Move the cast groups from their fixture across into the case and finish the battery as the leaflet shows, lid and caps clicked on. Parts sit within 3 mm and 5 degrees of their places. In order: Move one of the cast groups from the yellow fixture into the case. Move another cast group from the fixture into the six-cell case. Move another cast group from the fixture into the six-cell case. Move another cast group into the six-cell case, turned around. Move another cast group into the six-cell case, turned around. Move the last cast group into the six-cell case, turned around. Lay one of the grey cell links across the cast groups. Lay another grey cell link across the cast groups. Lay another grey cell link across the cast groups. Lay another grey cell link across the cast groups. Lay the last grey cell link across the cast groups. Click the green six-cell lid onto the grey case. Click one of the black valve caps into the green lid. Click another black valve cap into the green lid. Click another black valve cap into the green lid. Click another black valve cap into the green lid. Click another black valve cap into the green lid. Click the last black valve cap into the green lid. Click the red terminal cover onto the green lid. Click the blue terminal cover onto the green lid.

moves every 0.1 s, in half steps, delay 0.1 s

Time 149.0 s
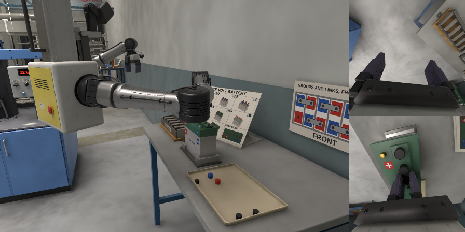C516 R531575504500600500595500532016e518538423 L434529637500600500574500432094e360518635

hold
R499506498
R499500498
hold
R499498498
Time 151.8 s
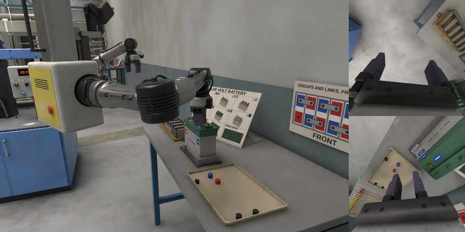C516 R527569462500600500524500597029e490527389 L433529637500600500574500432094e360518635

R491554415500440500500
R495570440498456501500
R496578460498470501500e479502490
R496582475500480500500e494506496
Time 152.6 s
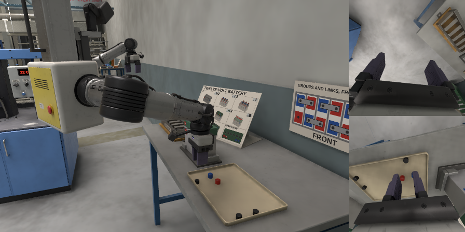C516 R525601439499600500468500595029e477525381 L433530637500600500574500432094e360518635

R500554500
R500532500
hold
hold
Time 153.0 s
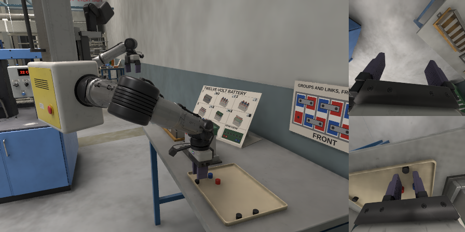C516 R525611439499600500468500595029e480526383 L433529637500600500574500432094e360518635

hold
hold
hold
R500512500
R499524498
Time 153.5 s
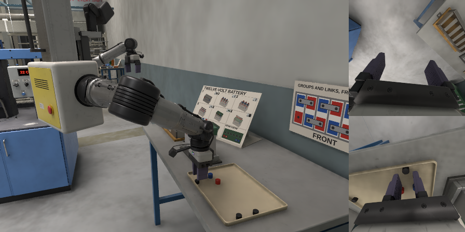C516 R525612439499600500468500595029e480526383 L433529637500600500574500432094e360518635

R499526498
R500524500499500498480
hold
R500504500
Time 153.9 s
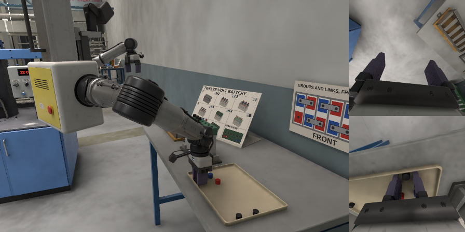C516 R525617439500600500468500595029e482527384 L433529637500600500574500432094e360518635

hold
hold
hold
hold
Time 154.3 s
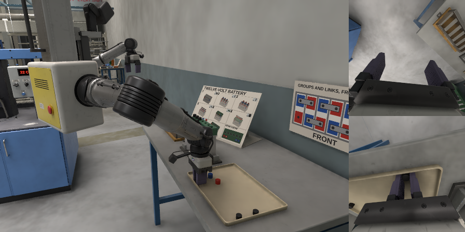C516 R525617439500600500468500595016e482527384 L433529637500600500574500432094e360518635

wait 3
R500498500
R500486500
R500466500
R501434502e469496482
R501406502
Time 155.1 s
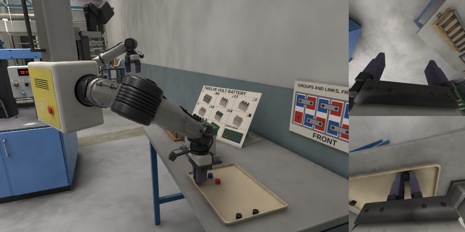C516 R525613439500600500468500595016e481526383 L433529637500600500574500432094e360518635

R502390504501502502500
R502384508501506502500
R504382522500518500500e491498496
R507388537500532500500e514508506
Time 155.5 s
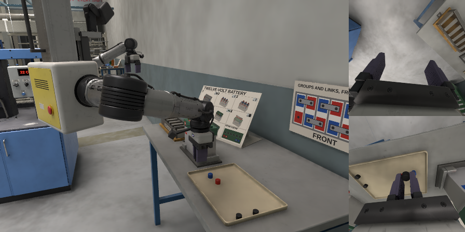C516 R525591440500600500470500595016e474523380 L433529637500600500574500432094e360518635

R511404562500550500500
R515426584500566500500
R518456598501578502500
R519482605501584502500
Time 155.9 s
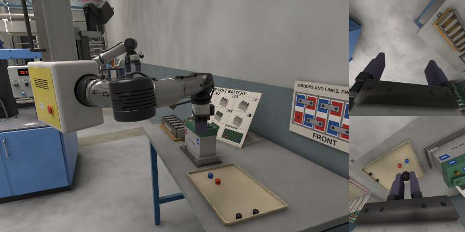C516 R527569454501600500512500599016e486525387 L433530637500600500574500432094e360518635

R520496606500586500500
R519500605500586500500
R518500603500584500500
R517500597500580500500
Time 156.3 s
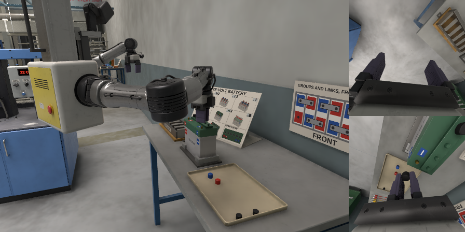C516 R532568477500600500569501572016e505531403 L433529637500600500574500432094e360518635

R513502581502566499500
R511506562502552499500
R506516535500530500500
R503524514500514500500
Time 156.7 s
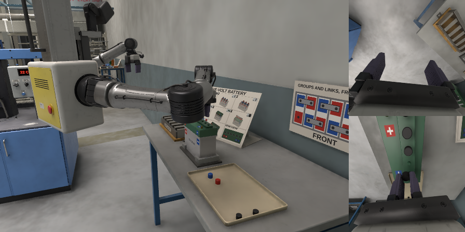C516 R534568492500600500593500538016e513535414 L434529637500600500574500432094e360518635

hold
R500506500
hold
hold
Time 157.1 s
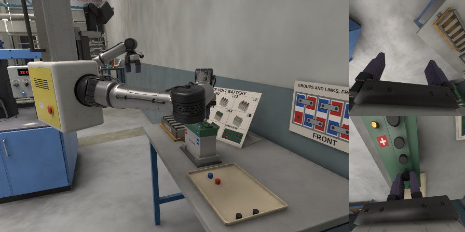C516 R535571493500600500595500532016e514536415 L433529637500600500574500432094e360518635

hold
hold
hold
R500506500
R499514503
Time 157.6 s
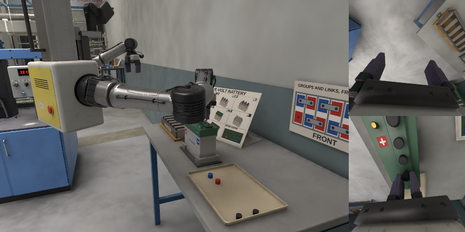C516 R535571494500600500595500532016e514536415 L433529637500600500574500432094e360518635

R499518503
R500518500
R500518500
R500516500
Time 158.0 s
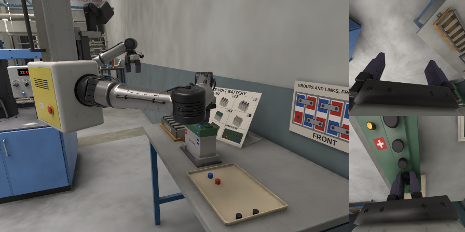C516 R535575494500600501595500532016e514536415 L434529637500600500574500432094e360518635

R499516498
hold
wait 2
R499506498
R499500498
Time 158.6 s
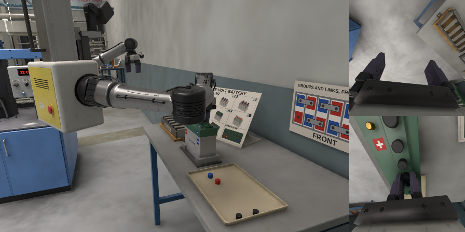C516 R535576494500600501595500532016e514536415 L434530637500600500574500432094e360518635

R499498498
hold
hold
R500498500500500500515
R500500500
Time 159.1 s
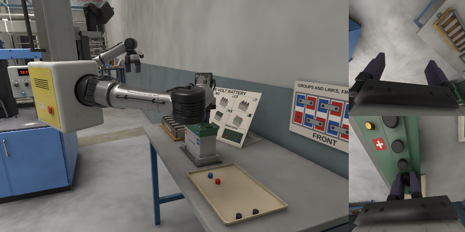C516 R535576494500600500595500532016e514537415 L433529637500600500574500432094e360518635

R500500500498500501509
hold
R500500500500500500500
hold
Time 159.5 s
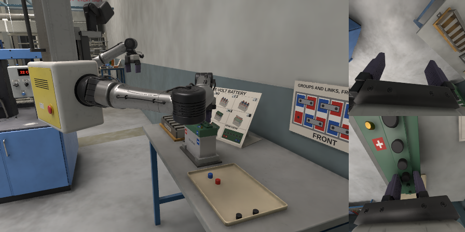C516 R535575494500600500595500532031e514537415 L434529637500600500574500432094e360518635

hold
hold
R500492500
R500476500
R501466488500500500504
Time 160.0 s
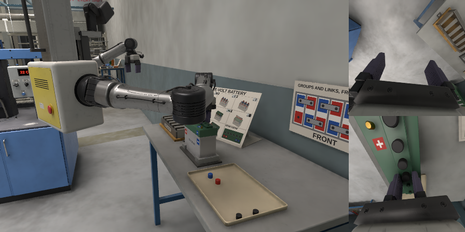C516 R535574494500600500595500532025e514536415 L433529637500600500574500432094e360518635

R505468466
R508478436
R511490405
R514498384e433472415
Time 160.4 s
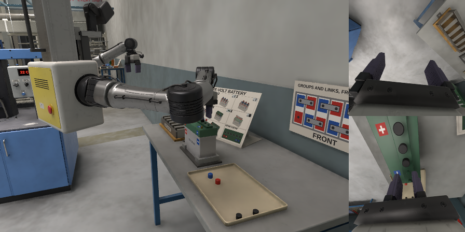C516 R536568484500600500595500532028e507532405 L434529637500600500574500432094e360518635

R514500377
R516500376
R516502376
R516500376
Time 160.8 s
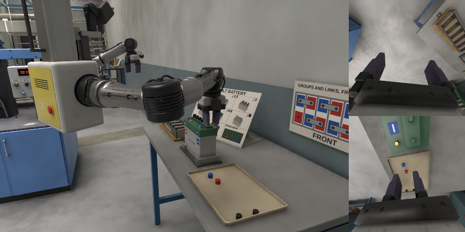C516 R539568461500600500595500532029e494527392 L433529637500600500574500432094e360518635

R515500374
R515500374e434488461
R514500377e442496469
R515508378
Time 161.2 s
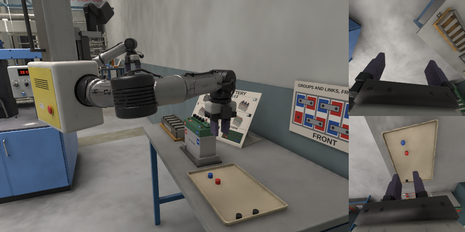C516 R542568434500600500595500532029e478523382 L433529637500600500574500432094e360518635

R515520378
R514536388
R512552407
R511566428
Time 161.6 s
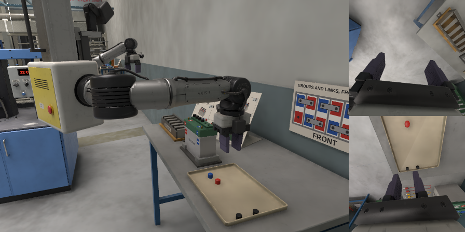C516 R545574405500600500595500532029e468522378 L433530637500600500574500432094e360518635

R507576447e499516498
R505582466e504520500
R504586480e513522503
R503588487e516518505
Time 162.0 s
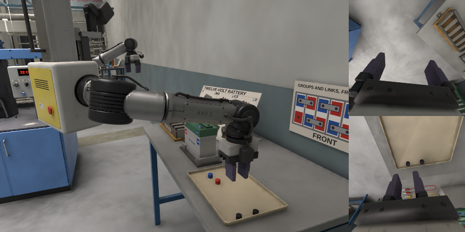C516 R546588395500600500595500532029e469525377 L433530637500600500574500432094e360518635

R500588496e521522507
R500576500
R501556502
R500532500
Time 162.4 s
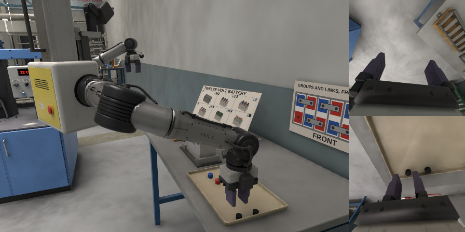C516 R547608394500600500595500532029e474530379 L433529637500600500574500432094e360518635

R500512500
hold
hold
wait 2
R502512499
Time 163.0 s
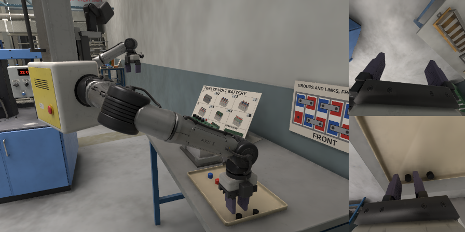C516 R547611393500600500595500532029e474530379 L433529637500600500574500432094e360518635

R502522499
R502526499
R500524500500500500480
R500516500
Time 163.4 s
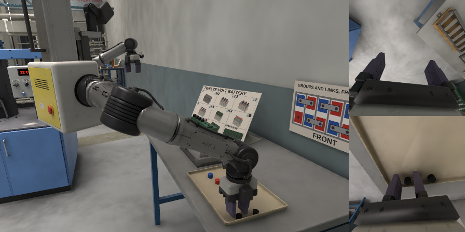C516 R547615393500600500595500532029e476531380 L433529637500600500574500432094e360518635

hold
hold
hold
hold
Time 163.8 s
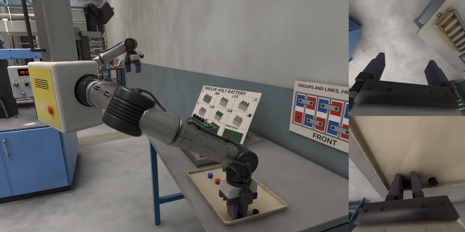C516 R547617393500600500595500532016e477531381 L433529637500600500574500432094e360518635

hold
hold
R500496500
R500482500
R500462500
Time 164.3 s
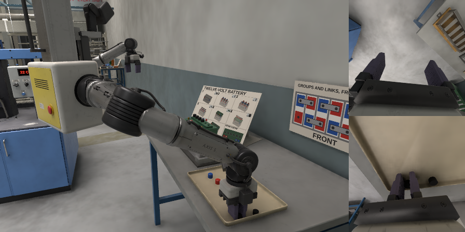C516 R547616393500600500595500532016e476531381 L433529637500600500574500432094e360518635

R500430500
R500400500e469480487
R500382504500504500500e470478488
R499376512500512500500e476474492
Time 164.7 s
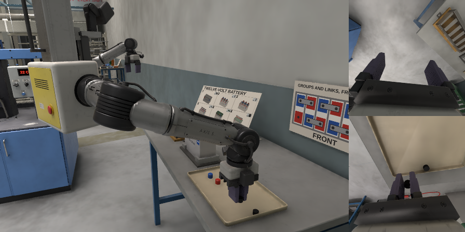C516 R547599393500600500595500532016e472528378 L433530637500600500574500432094e360518635

R497376526501526502500e485474496
R495386545501542502500e496480500
R493412566501564502500e507480505
R490440583500580500500e515486508
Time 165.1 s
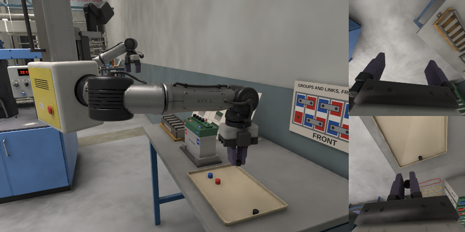C516 R546572403500600500600500500016e468521378 L434529637500600500574500432094e360518635

R491470594500588500500
R490488597503590501500
R489498595503590501500
R490500592500590500500
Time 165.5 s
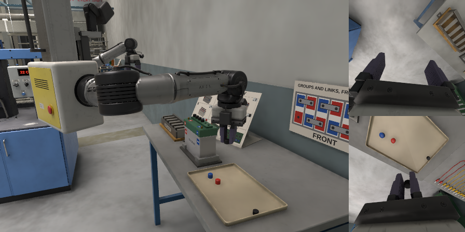C516 R544567423500600500579500439016e474520380 L433529637500600500574500432094e360518635

R491502594500590500500
R491500594502590499500e546512524
R488500593502592499500e546518524
R490500592503590501500
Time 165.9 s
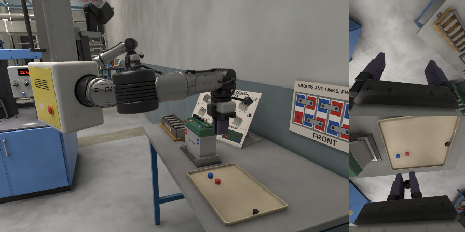C516 R542568443501600500524500403016e483522385 L433529637500600500574500432094e360518635

R490500592501590502500
R490500592500590500500
R488500593500592500500
R490500592500590500500
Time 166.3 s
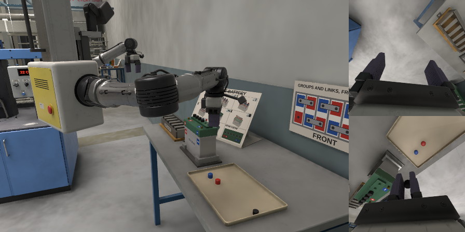C516 R540568460500600500466500406016e493524392 L434529637500600500574500432094e360518635

R490500592500590500500
R491500589502588499500
R491502576502576499500
R492506560500560500500
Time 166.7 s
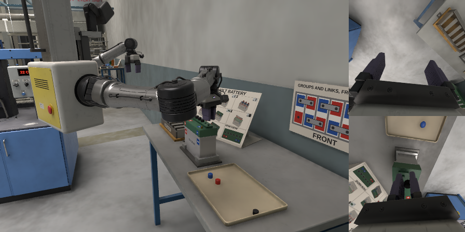C516 R538568480500600500416500446016e505531403 L434529637500600500574500432094e360518635

R495516536500538500500
R499522516500518500500
R500516504
hold
